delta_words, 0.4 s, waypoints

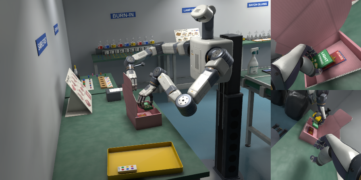R -48 602 1875, 2 98 -18, 10 -18 -98, 36, tips 15 22 124, 21 72 125, 4 72 125, -12 73 122, -27 75 109. L 23 631 1598, 1 100 0, 95 -1 32, 52, tips 14 -13 124, 21 -78 125, 4 -80 125, -12 -79 121, -28 -77 109. Base. Camera 1544, -2 31 95, 100 7 0

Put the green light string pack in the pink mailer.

R right 0 close 1t500500500i500499500r500501500l500500500 L left 17 down 66 away 23 tipaway 1 cw 4 close 15t501485498i500510499m500500500r500503500l500500500
